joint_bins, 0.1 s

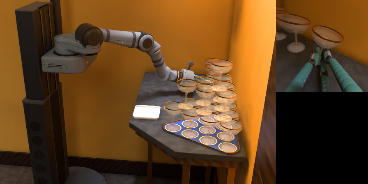R joints 33 -72 95 60 44 -59 124, 784 263 37, 92 29 -28, 38 -41 83, 15. Torso joints 819. Base. Camera 672 -1604 801, -15 90 -40, 99 17 1

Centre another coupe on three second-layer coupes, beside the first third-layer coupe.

135 122 120 136 128 128 128 20 128 128 128 128
